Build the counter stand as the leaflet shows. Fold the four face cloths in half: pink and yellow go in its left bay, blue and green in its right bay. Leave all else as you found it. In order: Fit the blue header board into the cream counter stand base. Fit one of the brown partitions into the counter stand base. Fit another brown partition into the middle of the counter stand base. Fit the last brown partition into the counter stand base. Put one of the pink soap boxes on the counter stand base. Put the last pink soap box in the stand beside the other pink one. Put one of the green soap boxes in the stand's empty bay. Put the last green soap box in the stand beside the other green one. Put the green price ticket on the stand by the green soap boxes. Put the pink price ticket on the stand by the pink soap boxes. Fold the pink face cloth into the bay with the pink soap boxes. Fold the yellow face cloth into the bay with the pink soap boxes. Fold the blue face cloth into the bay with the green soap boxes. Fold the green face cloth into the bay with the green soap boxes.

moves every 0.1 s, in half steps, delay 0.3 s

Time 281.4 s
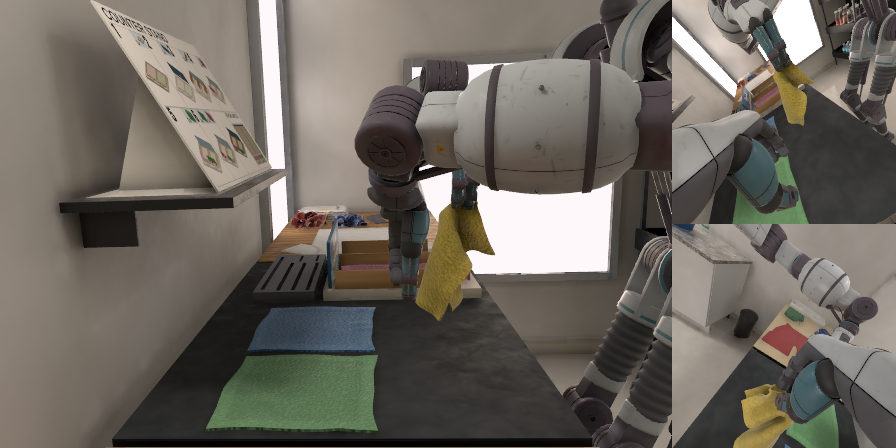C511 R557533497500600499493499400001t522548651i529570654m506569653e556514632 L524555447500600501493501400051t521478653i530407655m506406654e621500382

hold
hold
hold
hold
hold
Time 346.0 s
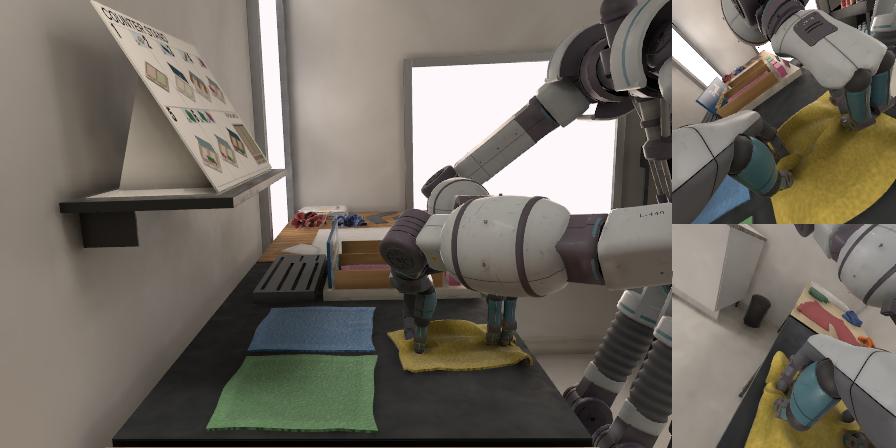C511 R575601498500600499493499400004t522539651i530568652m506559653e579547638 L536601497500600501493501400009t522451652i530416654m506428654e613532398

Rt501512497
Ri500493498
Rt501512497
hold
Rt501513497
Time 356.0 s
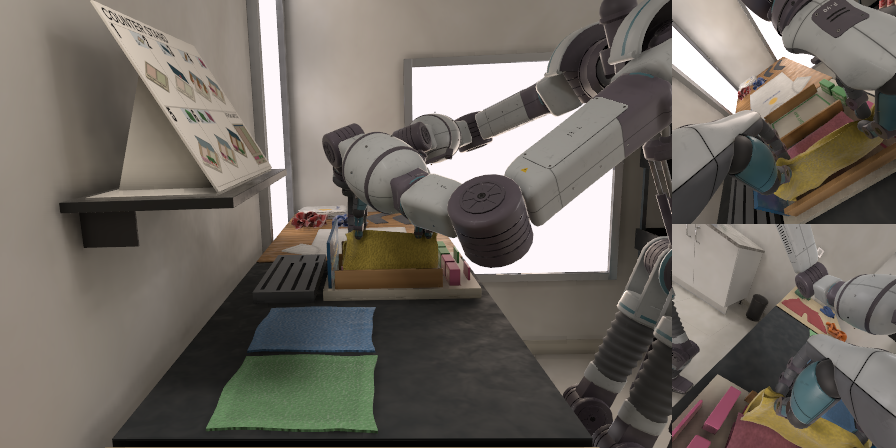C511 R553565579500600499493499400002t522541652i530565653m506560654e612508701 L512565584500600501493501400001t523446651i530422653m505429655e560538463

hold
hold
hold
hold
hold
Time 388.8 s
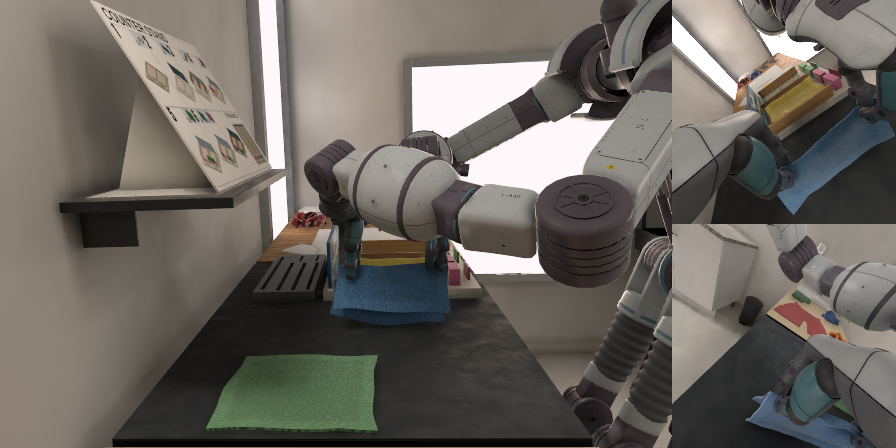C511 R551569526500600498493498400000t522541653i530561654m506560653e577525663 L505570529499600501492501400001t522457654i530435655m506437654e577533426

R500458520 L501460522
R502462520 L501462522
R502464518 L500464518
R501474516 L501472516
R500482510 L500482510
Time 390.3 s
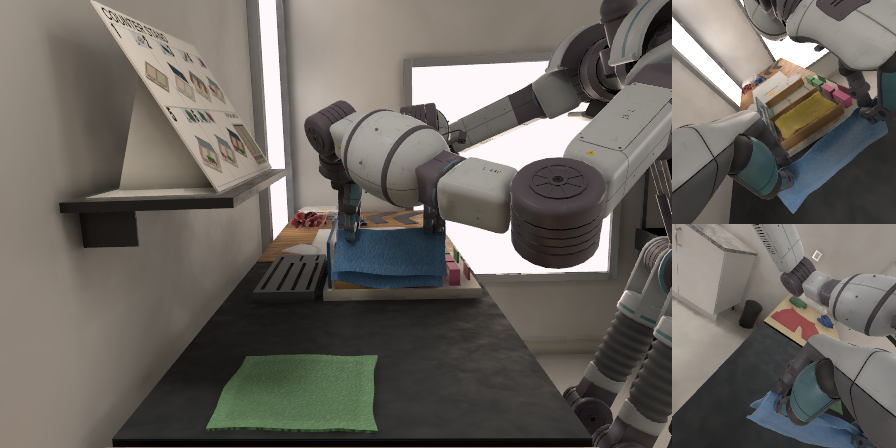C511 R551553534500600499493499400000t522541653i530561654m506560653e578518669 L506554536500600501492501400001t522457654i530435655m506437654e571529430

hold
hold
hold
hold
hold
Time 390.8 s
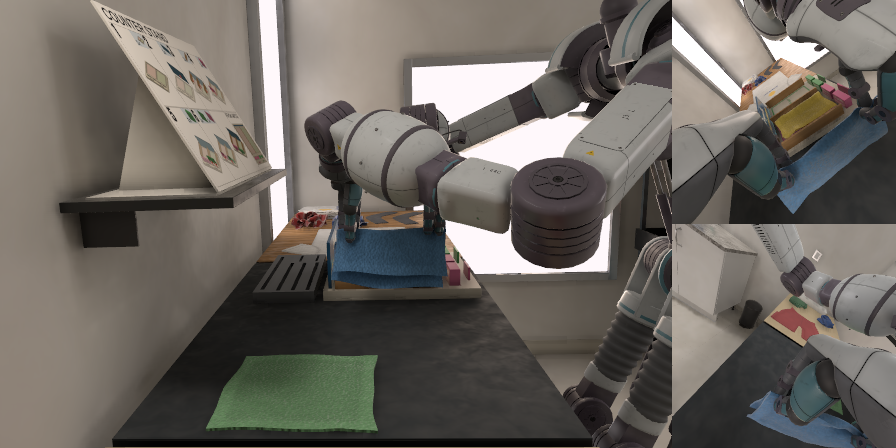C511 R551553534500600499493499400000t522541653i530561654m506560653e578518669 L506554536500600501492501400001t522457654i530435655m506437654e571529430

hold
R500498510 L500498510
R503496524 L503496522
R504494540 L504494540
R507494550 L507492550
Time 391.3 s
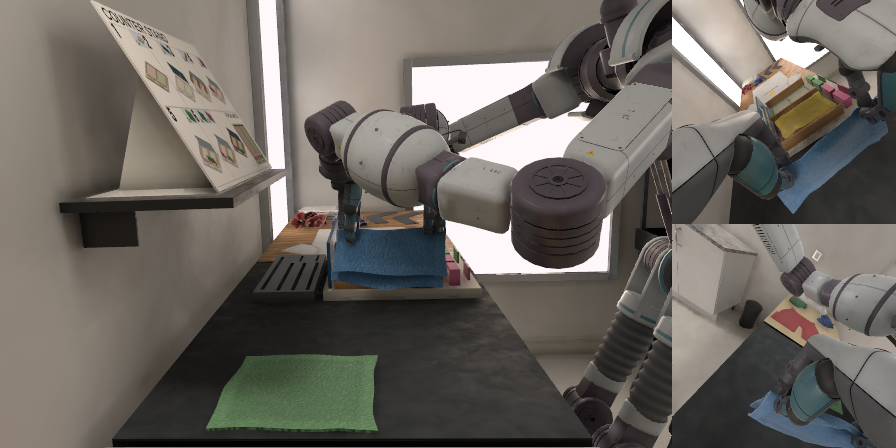C511 R551553534500600499493499400000t522541653i530561654m506560653e578517670 L506554536500600501492501400001t522457654i530435655m506437654e571529430

R506494556 L506490556
R506492556 L505490554
R505492554e536476545 L505490554
R505492554 L505490554
R505492554 L505492554
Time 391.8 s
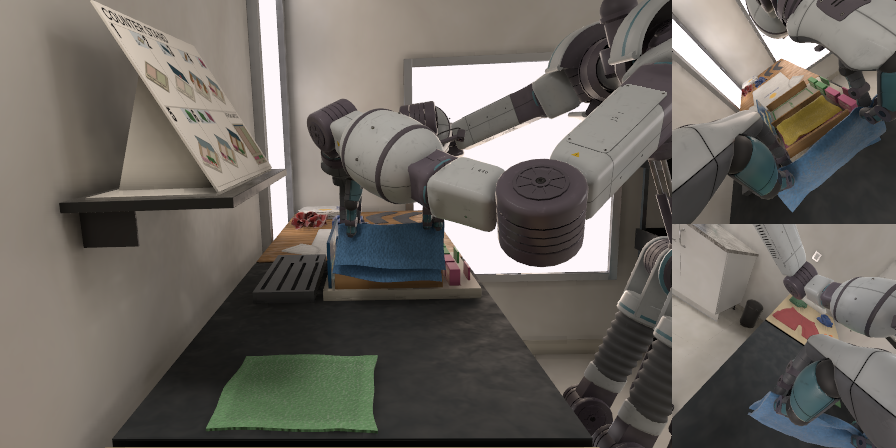C511 R552552545500600498493498400000t522541653i530561654m506560653e586515680 L507552547500600501492501400001t522457654i530435655m506437654e566530438

R505492554 L505494554
R505492554 L505490554
R504492556 L505488554500498502500
R506494556 L506492556e479494537
R506496558 L506496558
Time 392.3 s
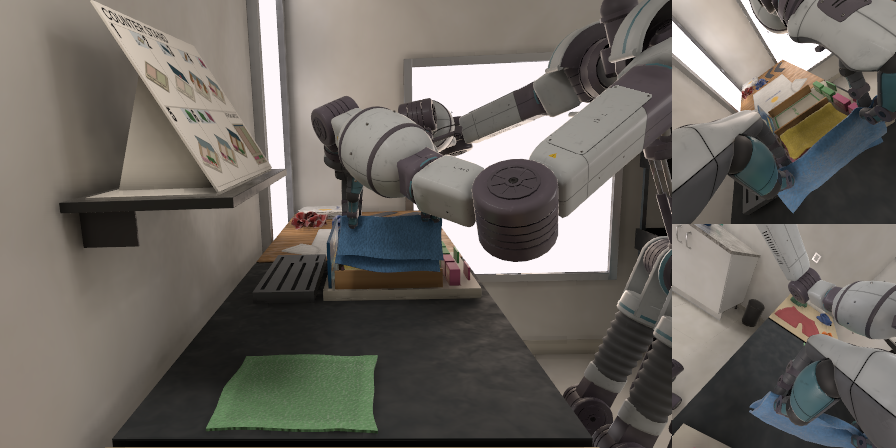C511 R554549560500600498493498400000t522541653i530561654m506560653e596510690 L508550562500600501492501400001t522457654i530435655m506437654e561530448

R504498558 L505496562
R503500561 L504498565
R505500560 L504500565
R505500560 L503500563
R505500560e548472531 L505500562
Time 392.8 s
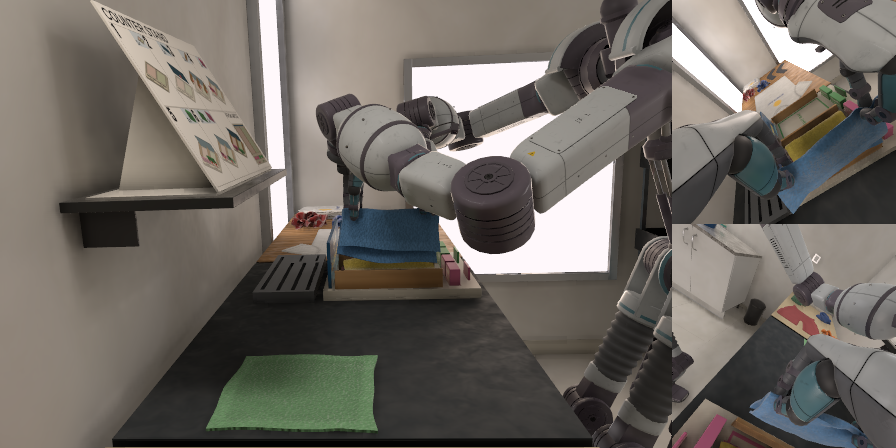C511 R555548573500600498493498400000t522541653i530561654m506560653e608505700 L510549576500600501493501400001t522457654i530435655m506437654e556530459

R505500560 L506500564
R505500560 L506500564
R503498561 L504498565
R503500561 L503500563
R505502560 L506502564
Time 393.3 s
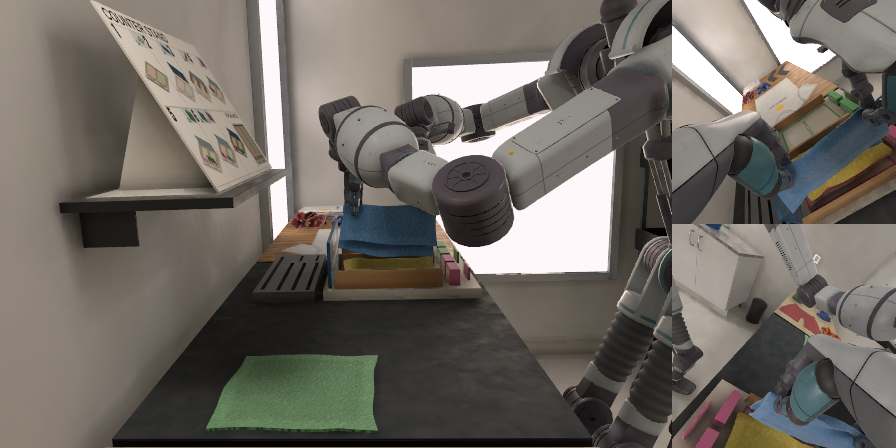C511 R556549589500600498493498400000t522541653i530561654m506560653e621499708 L511549592500600501493501400001t522457654i530435655m506437654e552530472

R504500558 L506500564
R505498560 L506498564
R505500560 L505498562
R505500560 L505500562
R503500561 L506500564e493486553
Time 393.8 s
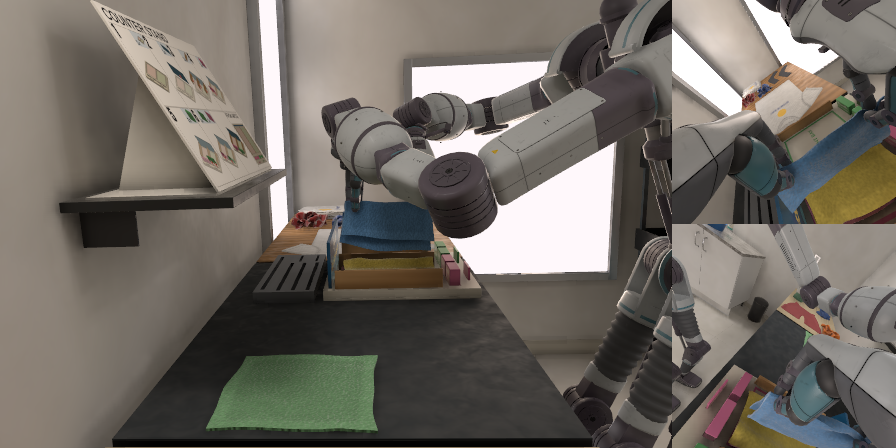C511 R557548604500600498493498400000t522541653i530561654m506560653e633493713 L512549608500600501493501400001t522457654i530435655m506437654e550529486

R503500561 L504500565
R505500560 L504500565
R504502558 L505502560
R502510549 L504510548
R503520532 L503520534
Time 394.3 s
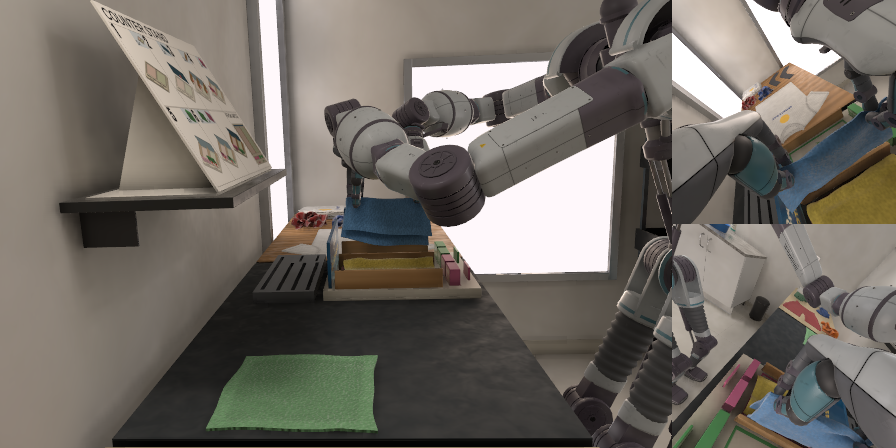C511 R558548619500600498493498400000t522541653i530561654m506560653e644487716 L513549624500600501493501400001t522457654i530435655m506437654e549526501

R501526514 L501528516
R500526502 L498528502
R499524494 L498526492
R500524492 L499526488
R500520490 L499522486
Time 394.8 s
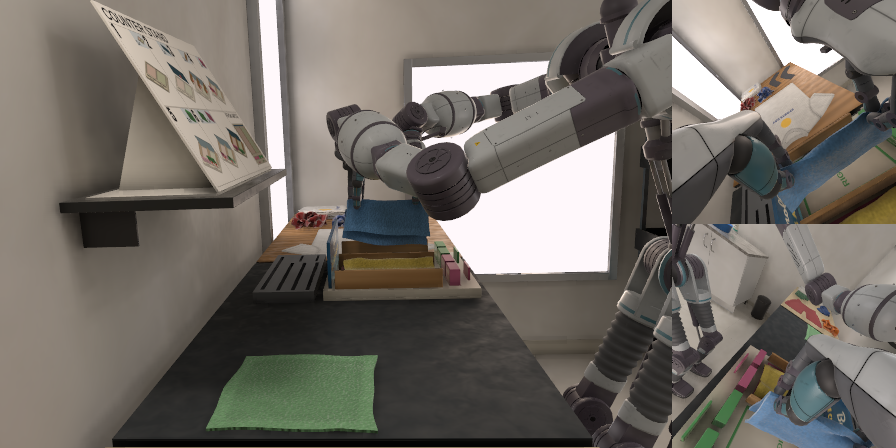C511 R559552628500600498493498400000t522541653i530561654m506560653e648485717 L514553634500600501493501400001t522457654i530435655m506437654e550527507

R500520490 L499520486
R497516488 L499518484
R497516488e489504498 L500518480
R499514486e489502498 L497516478
R499514486 L498516480
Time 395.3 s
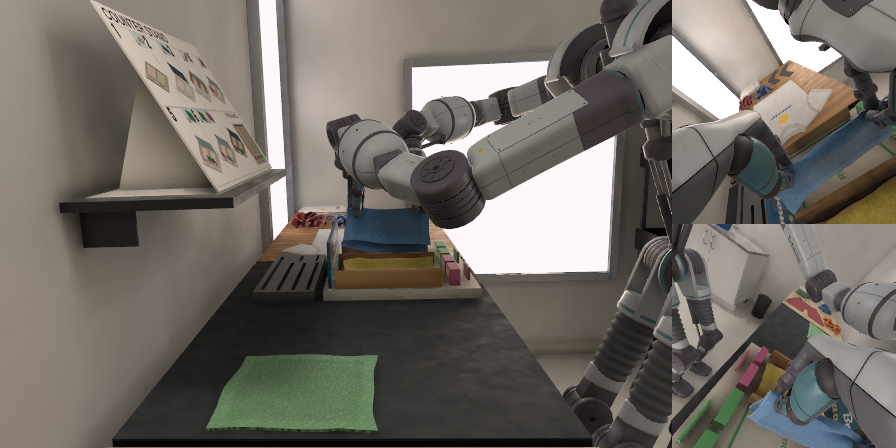C511 R559558626500600498493499400000t522541653i530561654m506560653e647488716 L513559630499600501493501400001t522457654i530435655m506437654e551530504

R500510490 L499508488
L501504496
hold
hold
hold
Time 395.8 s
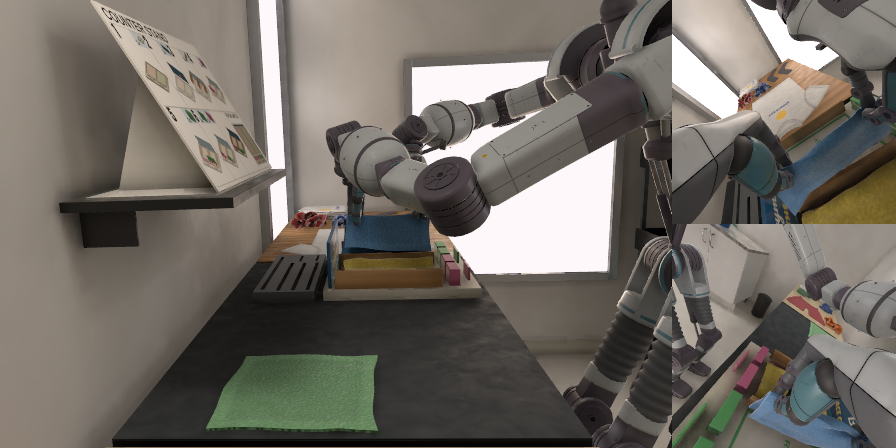C511 R558561623500600499493499400000t522541653i530561654m506560653e645489716 L513562626499600502493501400001t522457654i530435655m506437654e552532500

hold
hold
R500506498 L499506494
R501512494 L499514488
R501518494 L499518488
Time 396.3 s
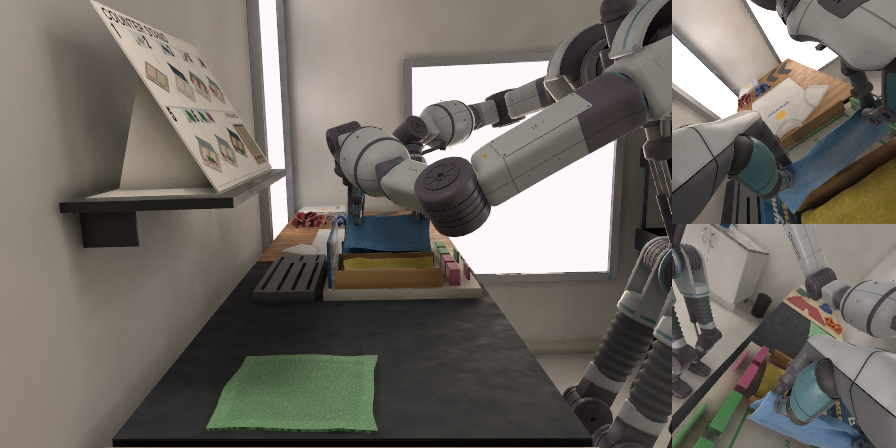C511 R558561623500600499493499400000t522541653i530561654m506560653e645489716 L513562626499600501493501400001t522457654i530435655m506437654e552532500

R499516496 L498516492
R500516500 L499516496
R501516504 L500518500
R502516508 L501516506
R501514512 L500514510
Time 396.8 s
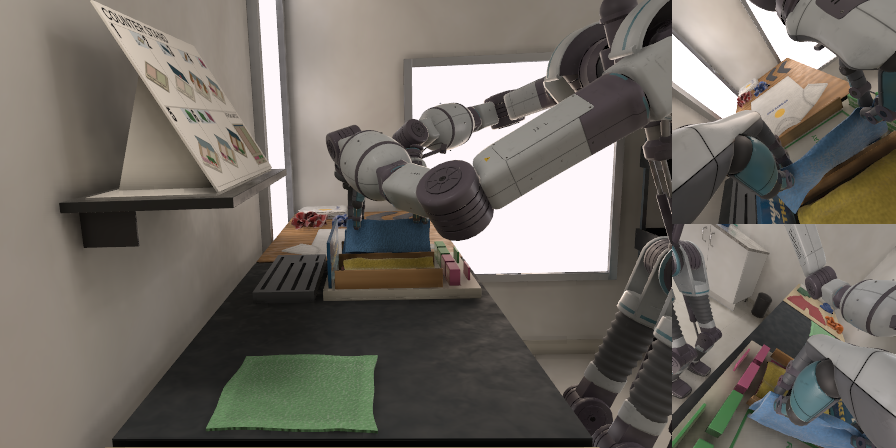C511 R558565622500600499493499400000t522541653i530561654m506560653e644490716 L513566624499600502493501400001t522457654i530435655m506437654e553534498

R501512516 L501512512
R502510518 L501512514
R502510518 L501510516
R502510518 L502510518
R502512518 L502510518
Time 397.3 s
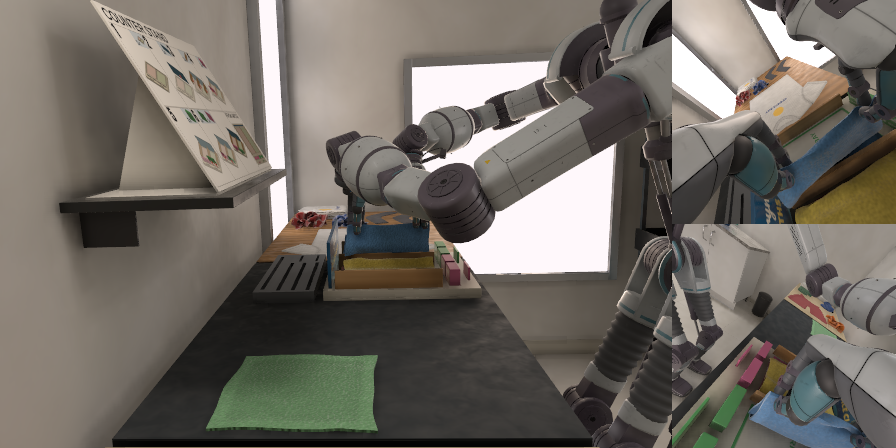C511 R558568625500600498493498400000t522541653i530561654m506560653e645490716 L513569626500600501493501400001t522457654i530435655m506437654e554535500

R500512518 L502510518
R500512518 L501512516
R500512520 L501510516
R502512520 L502512518
R502512518 L502512518
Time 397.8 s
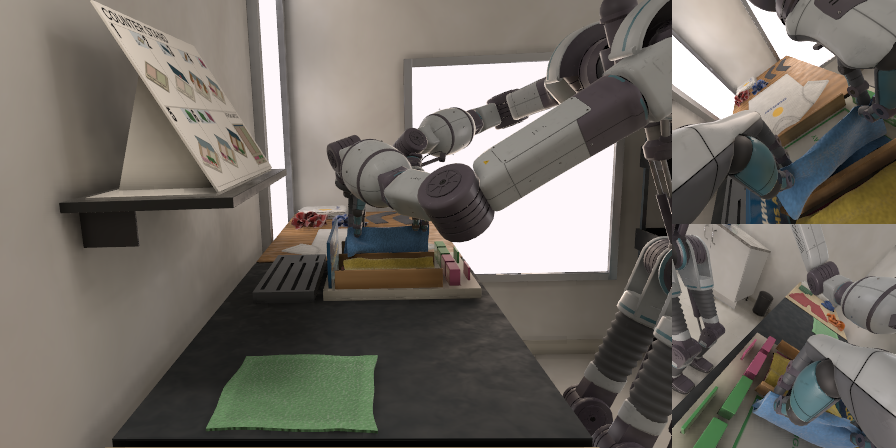C511 R559571629500600498493498400000t522541653i530561654m506560653e647490716 L513572630500600501493501400001t522457654i530435655m506437654e555536504

R502514518 L499512516
R502514518 L499512516
R502514518 L501512516
R502514518 L501514516
R502516518 L501514516
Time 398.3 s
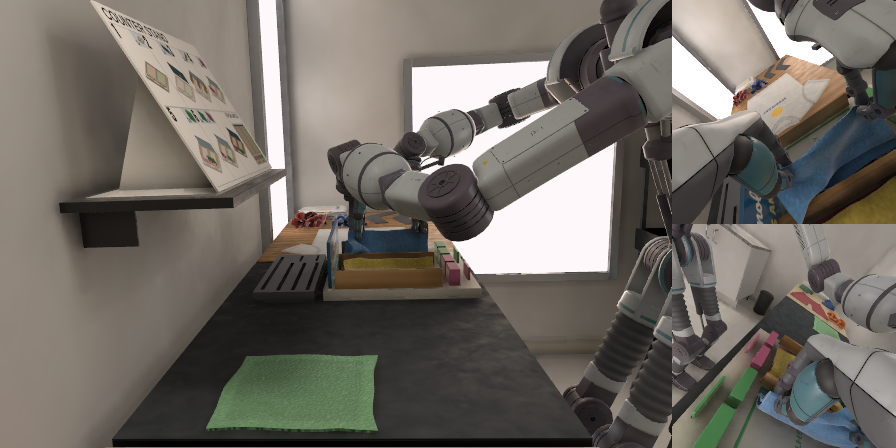C511 R559574634500600498493498400000t522541653i530561654m506560653e649489716 L513575635500600501493501400001t522457654i530435655m506437654e555536509

R502516518 L501514516e499494515
R501518516 L501514516e496488511
R501516516 L499512515e493486508
R501516514 L501514514e493488508
R499514516 L501516514e491488508
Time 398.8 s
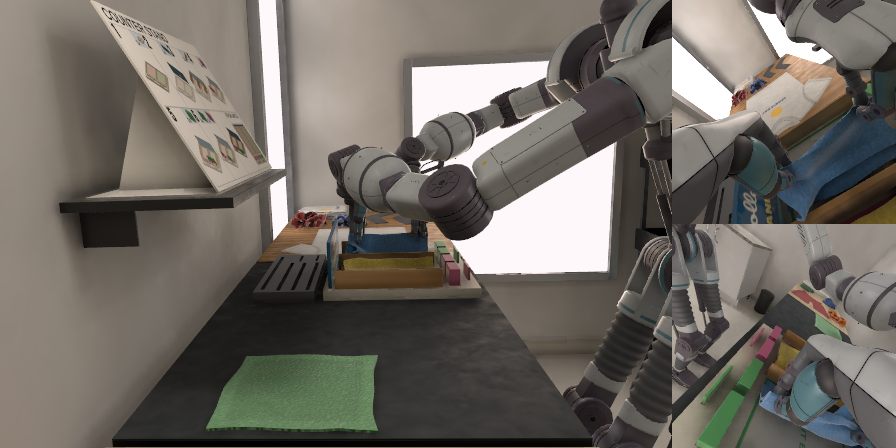C511 R559578639500600498493498400000t522541653i530561654m506560653e650489717 L514579639500600501493501400001t522457654i530435655m506437654e556536512

R499514515 L501512514e491484508
R501514514 L501512512e491484508
R503514512 L501512512e493486508
R503514512 L502514510e493488508
R501514512 L502512510e493488506
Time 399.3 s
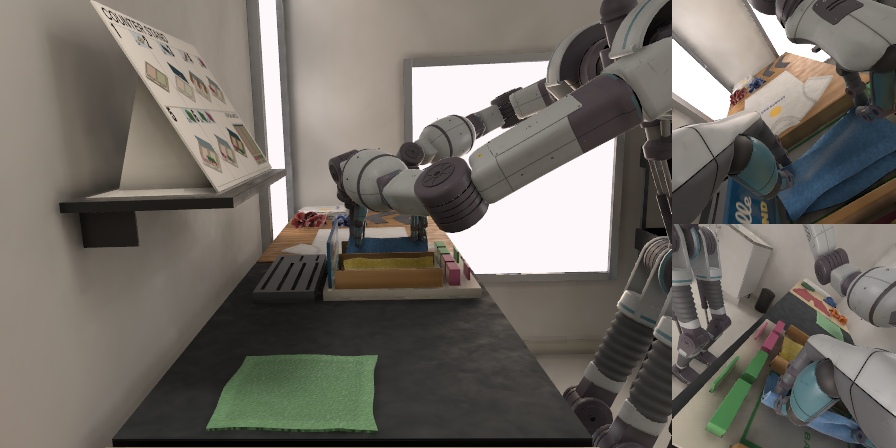C511 R559582642500600498493498400000t522541653i530561654m506560653e651489717 L514582643500600501493501400001t522457654i530435655m506437654e554532514

R500512510 L500508508e491484506
R500512508 L500510508e493486506
R499512506 L499510506e493486506
R499512506 L501510506500502500500e493486504
R501510506 L501508506e493486504
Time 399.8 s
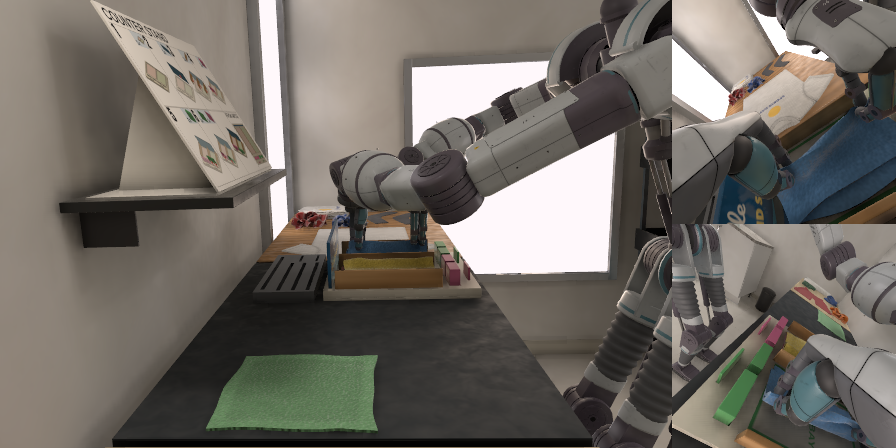C511 R560585645500600498493498400000t522541653i530561654m506560653e651490717 L514585645499600501493501400001t522457654i530435655m506437654e552528515

R502510508 L501508506e493486504
R501508506 L499506504e493486504
R501506504 L499504504e492484502
R500504502 Le492484500
hold
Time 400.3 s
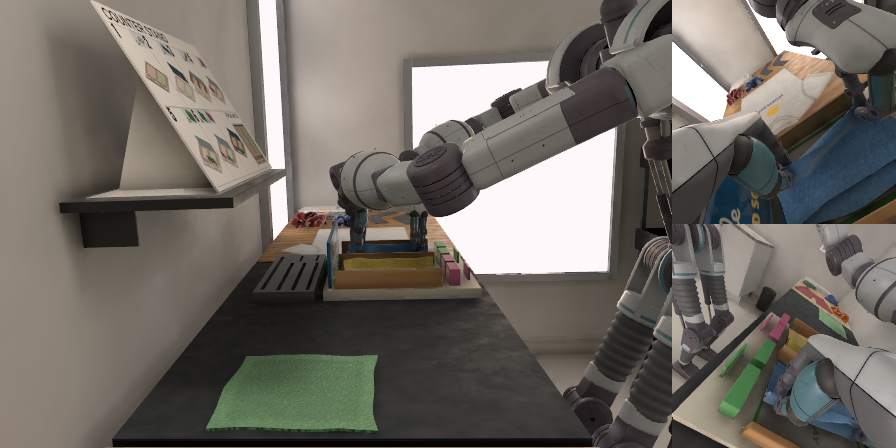C511 R560588647500600498493498400000t522541653i530561654m506560653e651490716 L514587647500600501492501400001t522457654i530435655m506437654e550525516

hold
hold
L500500500
hold
hold
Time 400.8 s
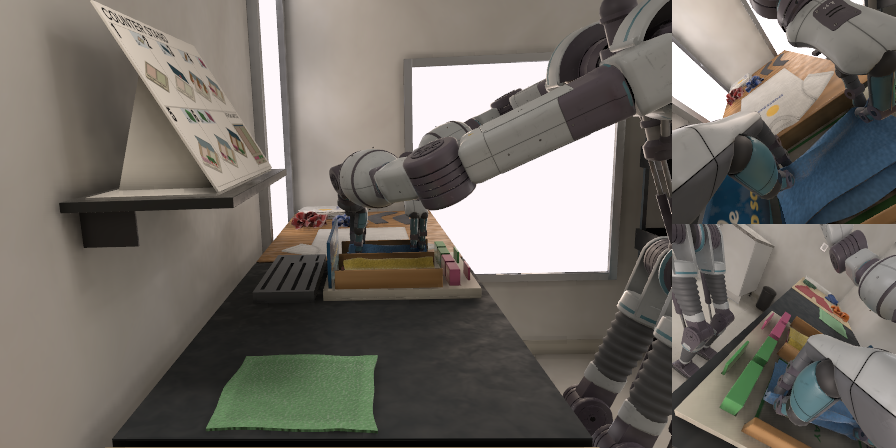C511 R560589647500600498493498400000t522541653i530561654m506560653e651490716 L514588647500600501492501400001t522457654i530435655m506437654e549523516

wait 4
R500500502 L500500502e497490503
R501500504 L501498506e495484503
R500500508 L500496508e493480506
R502500508 L502500508e493482506
R502500508 L499500506e495486505
R501500506 L499498504
L498498502
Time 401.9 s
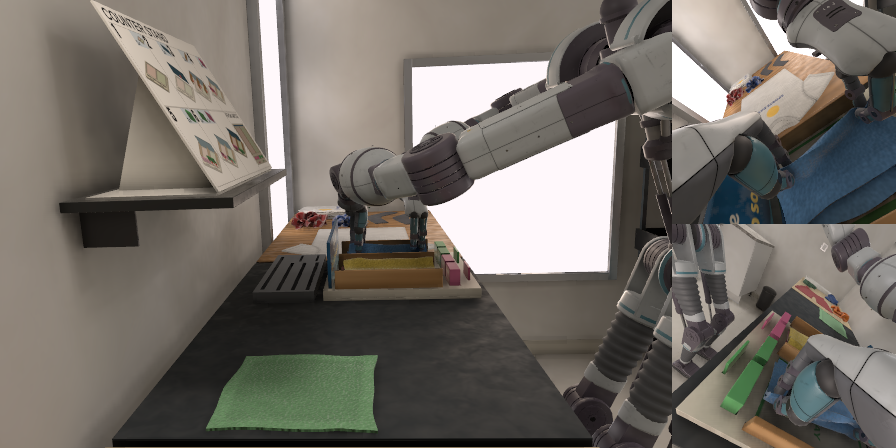C511 R560589648500600498493498400000t522541653i530561654m506560653e651490717 L514587648499600501492501400001t522457654i530435655m506437654e548520518

hold
L500500500
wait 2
Rt501515495i499490496m500500499 Lt501482494i500510496m500503498
Rt501506498i499503500m500509501 Lt500493497i500499498m500494499
R500498500t500495500i500516502m500517502 Lt499506499i500487500m500487500
Rt500491500i500520500m500514500 Lt499511500i500484500m500483500
Rt500489501i500518499m500514501 Lt499513501i500485500m500484501
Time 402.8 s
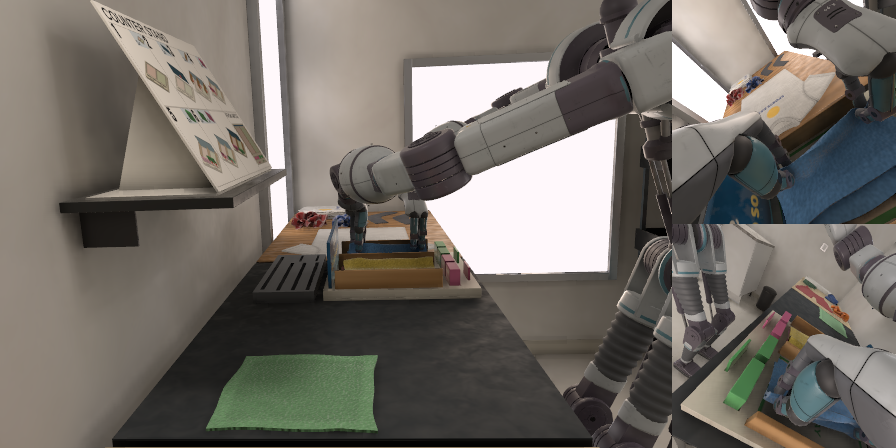C511 R560589649500600498493498400000t522542653i530562655m506561653e651490717 L515587649500600501492501400001t522457654i530434655m505437654e548519518

Rt500494501i500509499 Lt500507501i500493500m500492501
Rt500498500i500502500 Lt500502500
Li500501500
L500498500t500499500
hold
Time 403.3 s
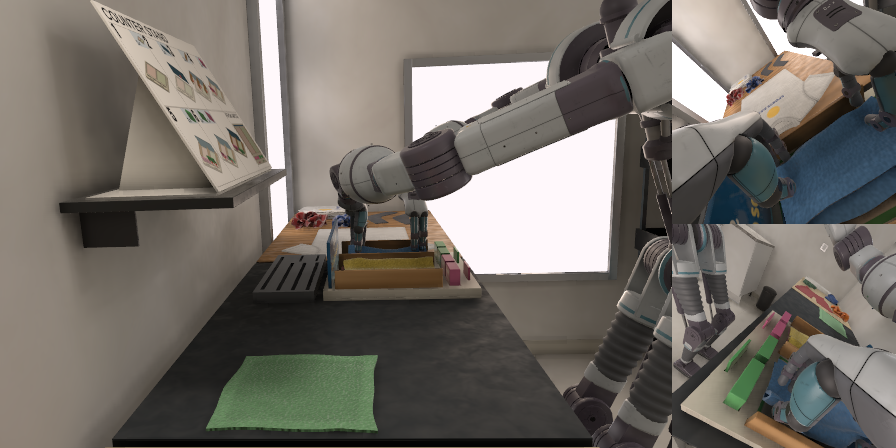C511 R560589649500600498493499400031t521532653i530584654m506582654e652490717 L514587649500600501492501400031t521468653i530416655m505417655e548519518

R500498500 L500496500
R500496500
hold
R500498500 L500498500
hold
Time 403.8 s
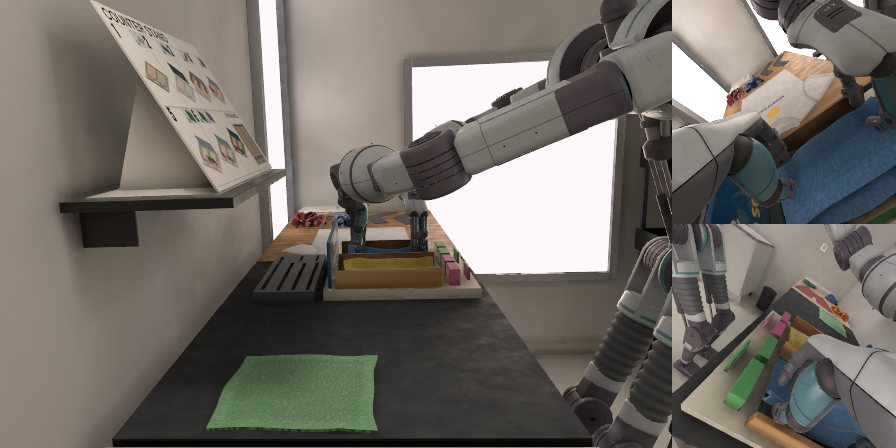C511 R560588649500600498493499400030t521532653i530583655m506583654e652489717 L514587649500600501492501400030t521467653i530417654m505417655e548518518

R500498500
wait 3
R500496500 L500496500
R500492500 L500492500
R500488500 L500486500
R500484500 L500484500
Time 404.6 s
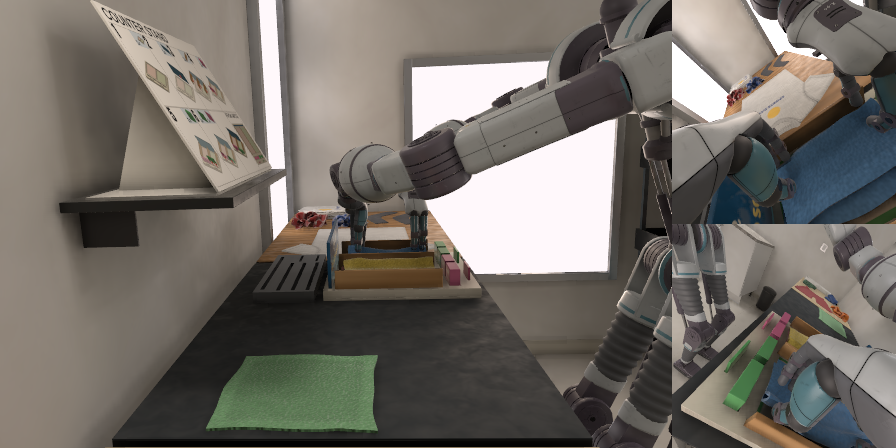C511 R560588649500600498493499400030t521532653i530583655m506583654e652489717 L514586649500600501492501400030t521467653i530417654m505417655e548518518

R500482500 L500482500
R500482500 L500482500
R500482500 L502482500
R500480500 L500480500
R500476498 L500478498
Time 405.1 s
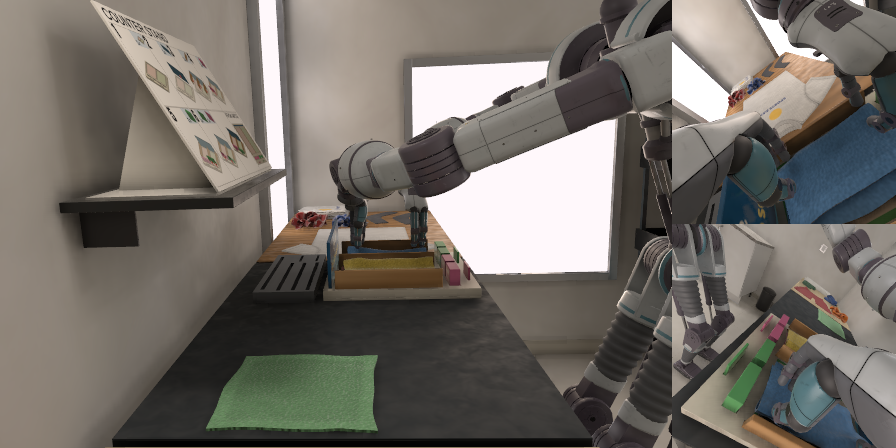C511 R560584649500600499493499400030t521532653i530583655m506583654e653488717 L514583649500600501492501400030t521467653i530417654m505417655e547516517

R501474496 L499474496
R500470492 L500468492
R501466487 L501464487
R501462484 L501462484e489478478
R502460481 L503462483e489476476
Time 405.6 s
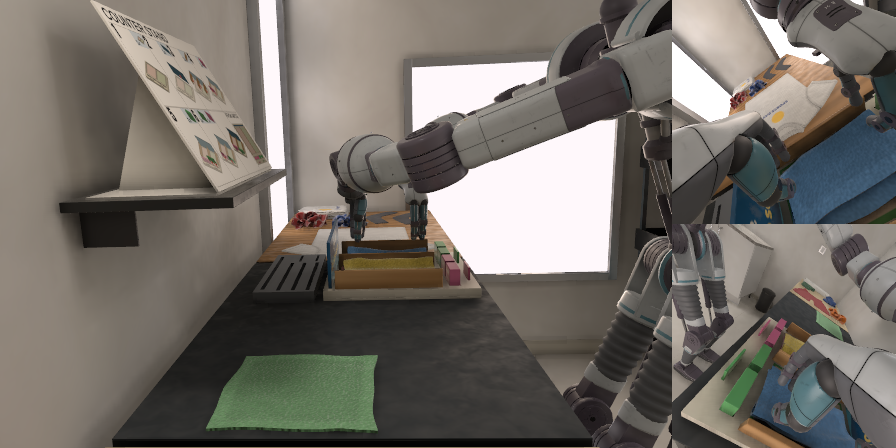C511 R560578649500600499493499400030t521532653i530583655m506583654e654485717 L515576648499600501492501400030t521467653i530417654m505417655e545514516

R502460481 L501458484
R503462483 L503462483
R503464483 L500464482
R501468485 L503468485
R500478490 L502478489
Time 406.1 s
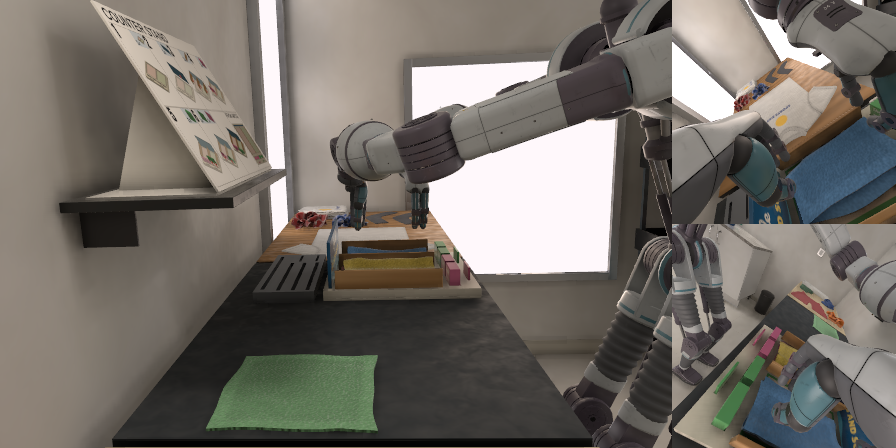C511 R561569645500600499493499400030t521532653i530583655m506583654e655483718 L515567645499600501492501400030t521467653i530417654m505417655e543509510

R501488494 L501488494
R500494498
hold
L500500500
hold
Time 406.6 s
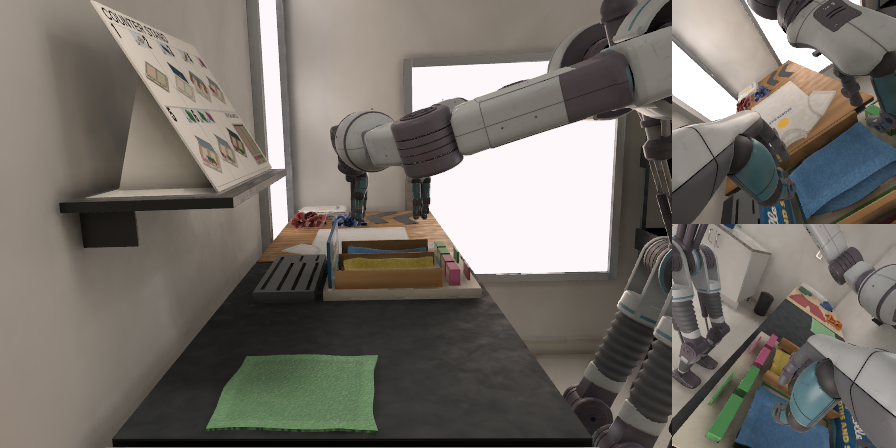C511 R561563642500600499493499400030t521532653i530583655m506583654e655482718 L515561642499600501492501400030t521467653i530417654m505417655e542507507

hold
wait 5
L500508498
L497520497
L495534495
L493542495
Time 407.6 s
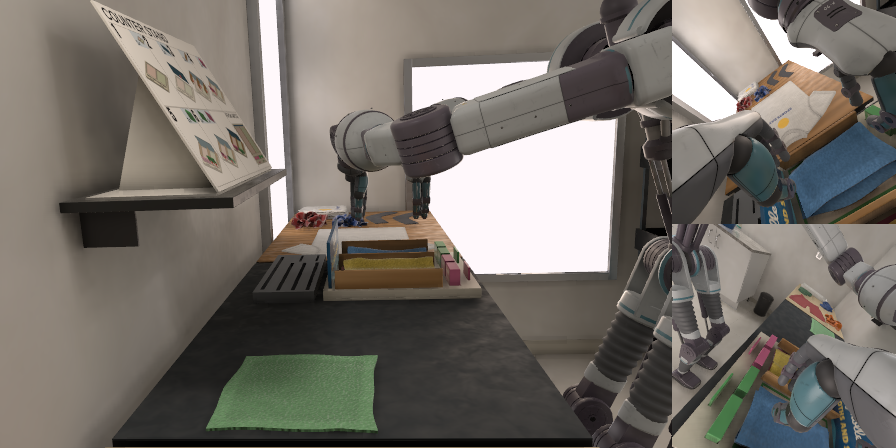C511 R561562642500600499493499400030t521532653i530583655m506583654e655482718 L515561641500600501492501400030t521467653i530417654m505417655e542507507

L493546495e506518499
L492546493e506518499
L492546493e508520498
L492546493e508522500
L493544495
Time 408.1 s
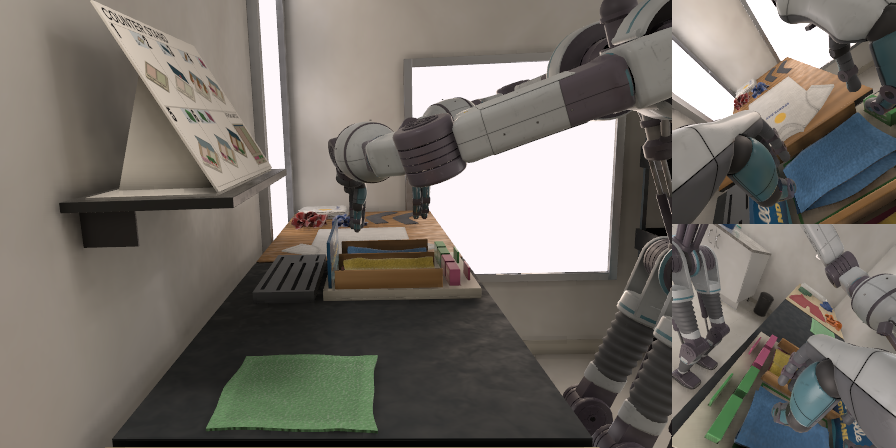C511 R561563642500600499493499400030t521532653i530583655m506583654e655482718 L514572640500600501492501400030t521467653i530417654m505417655e543512507

L493542495
L495538497
L498532500
L498526502
L499524504
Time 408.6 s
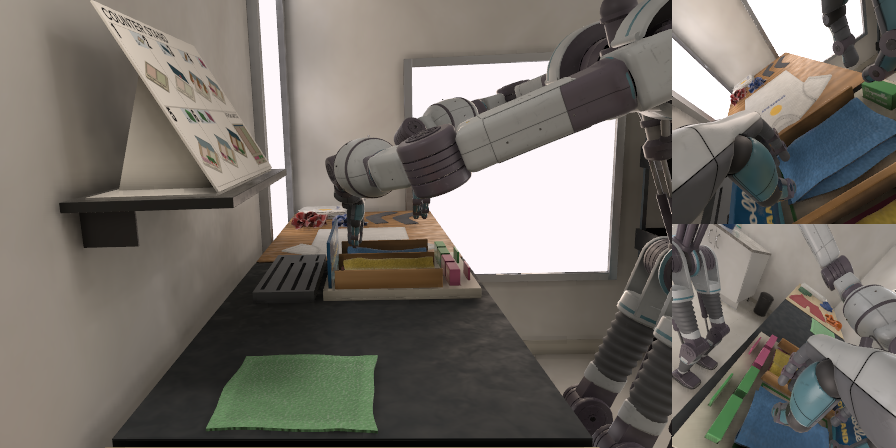C511 R561562642500600499493499400030t521532653i530583655m506583654e655482718 L512583639500600501492501400030t521467653i530417654m505417655e545517508

L498518509
L501516512
L501510516
L502508518
L500504518
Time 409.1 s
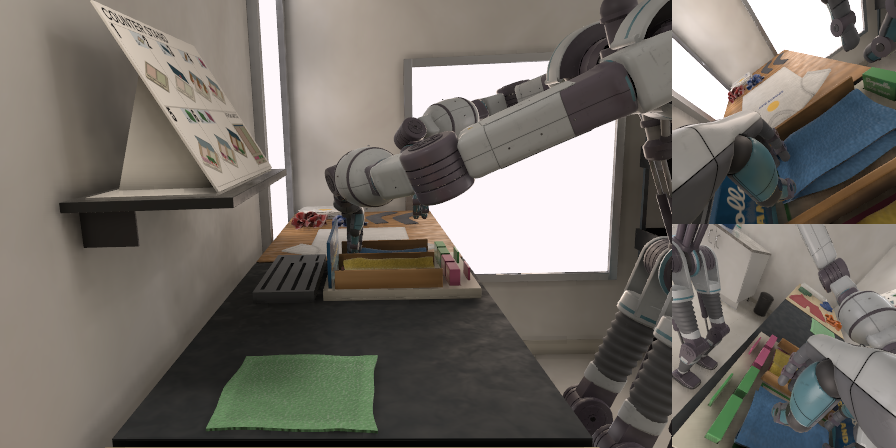C511 R561562642500600499493499400030t521532653i530583655m506583654e655482718 L511588640500600501493501400030t521467653i530417654m505417655e547520511

L502504518
L502504520
L502506518
L501504516
L501502516
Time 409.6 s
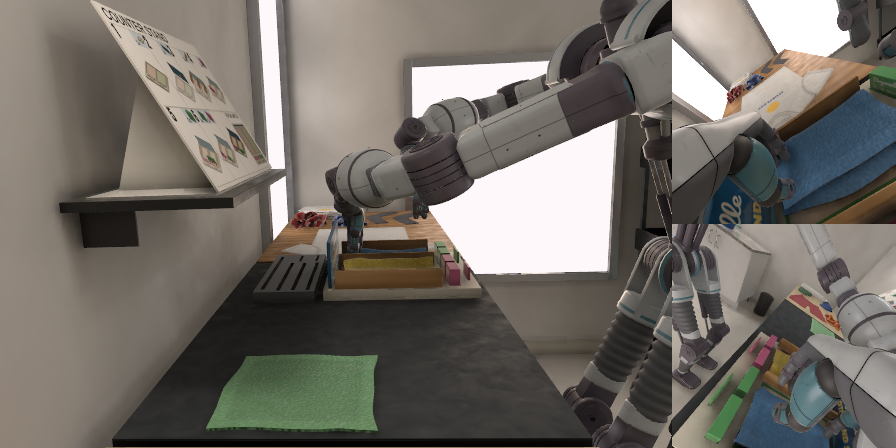C511 R561562642500600499493499400030t521532653i530583655m506583654e655482718 L512589645500600501492501400030t521467653i530417654m505417655e548521516

L501502512
Le499494506
hold
L500498500
hold
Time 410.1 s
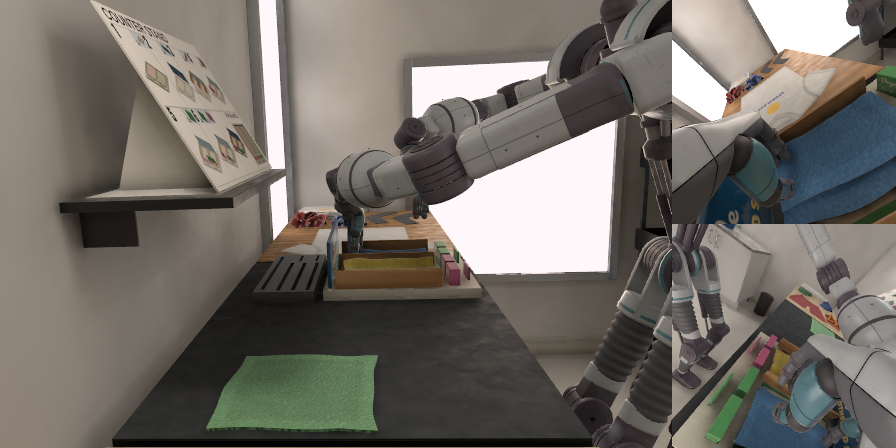C511 R561563642500600499493499400030t521532653i530583655m506583654e655482718 L512591648500600501492501400030t521467653i530417654m505417655e549521519

hold
R500500500
L500496500
L500492500
L500484500
L500478500
L500472500
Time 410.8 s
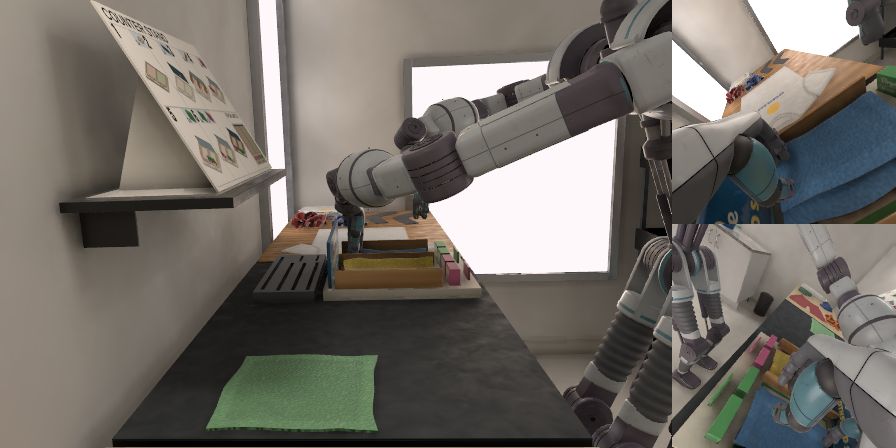C511 R561563642500600498493499400030t521532653i530583655m506583654e655482718 L512590648500600501492501400030t521467653i530417654m505417655e549520519

L500468498
L501464494
L504458489
L504452483e484476471
L505448476e482472465
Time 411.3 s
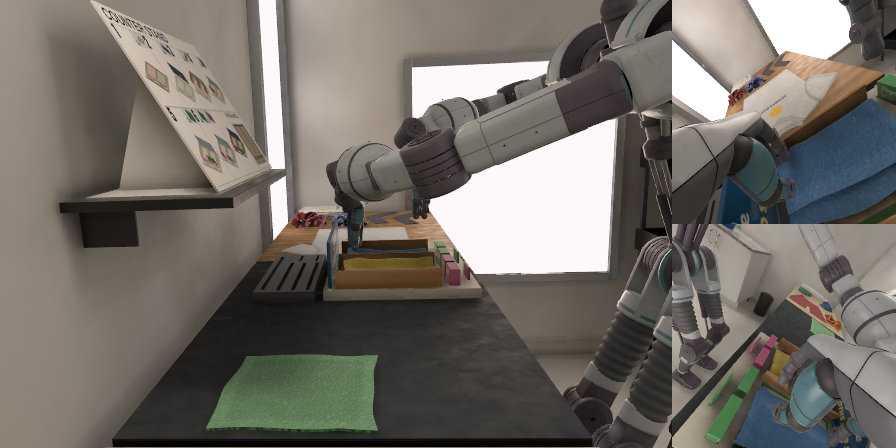C511 R561563642500600498493498400030t521532653i530583655m506583654e655482718 L512583648499600501492501400030t521467653i530417654m505417655e547517517

L504448472e484472463
L506448472
L505450474
L506456478
L504466483
